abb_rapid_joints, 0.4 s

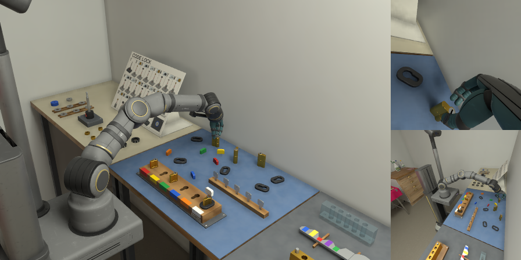R joints -27 62 -47 54 69 49 -48, 684 116 55, 0 0 -100, 90 43 0, 25, tips 13 20 104, 17 58 105, 4 58 105. Torso joints 512. Base. Camera -308 -900 823, 58 67 -47, 76 -65 1
MoveAbsJ [-27.3,62.1,-46.7,54.1,68.5,49.4,-48.0], vmax, fine, tool0;
g_MoveTo 25.4;
Set_thumb [12.9,20.1,104.3];
Set_index [17.2,58.0,105.3];
Set_middle [3.7,58.2,105.4];
Set_torso [511.9];
Set_base [0.0,0.0,0.0];

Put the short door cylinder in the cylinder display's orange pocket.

MoveAbsJ [-27.3,62.9,-45.7,55.2,69.2,47.4,-49.2], vmax, fine, tool0;
g_MoveTo 25.8;
Set_thumb [13.1,20.0,104.4];
Set_middle [4.0,58.4,105.5];
Set_base [0.2,0.2,0.0];
